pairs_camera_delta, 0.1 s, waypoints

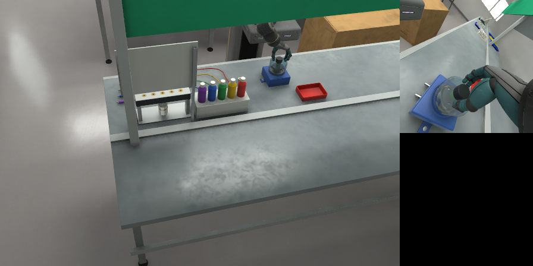R 388 -361 1864, -3 67 74, 100 -4 8, 44, tips 13 11 104, 20 68 106, 6 67 105. Base. Camera 1249, 3 -67 -74

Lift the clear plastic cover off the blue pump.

position x=+0 y=+0 z=+0 rotation rx=-1.4 ry=+29.8 rz=+32.7 grip=+1 thumb thumb_x=+0 thumb_y=-1 thumb_z=+0 index index_x=+0 index_y=+0 index_z=+0 middle middle_x=+0 middle_y=+1 middle_z=+0 | base forward=+0 left=+1 turn_left=+0.0
